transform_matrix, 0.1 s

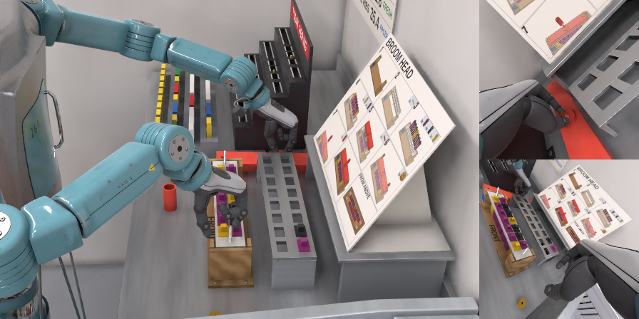R 490 -264 203, 1 0 -100, 90 44 1, 24, tips 15 19 124, 16 74 126, 6 43 74. L 649 227 60, 0 0 -100, -100 3 0, 0, tips 15 -37 124, 16 -58 125, 7 -44 69. Base. Camera 461 -1185 899, 5 85 -52, 100 -5 2
right matrix: -0.437 0.899 0.006 0.490 0.899 0.437 0.001 -0.264 -0.002 0.006 -1.000 0.203; gripper: 0.024; thumb: 0.015 0.019 0.124; index: 0.016 0.074 0.126; middle: 0.006 0.043 0.074
left matrix: -0.028 -1.000 0.001 0.649 -1.000 0.028 0.001 0.227 -0.001 -0.001 -1.000 0.060; gripper: 0.000; thumb: 0.015 -0.037 0.124; index: 0.016 -0.058 0.125; middle: 0.007 -0.044 0.069
base: 0.000 0.000 0.000

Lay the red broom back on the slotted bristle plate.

right thumb: 0.016 0.020 0.124; middle: 0.006 0.044 0.073
left matrix: -0.028 -1.000 0.001 0.648 -1.000 0.028 0.002 0.228 -0.002 -0.001 -1.000 0.102; thumb: 0.016 -0.047 0.121; index: 0.017 -0.050 0.123; middle: 0.007 -0.044 0.066
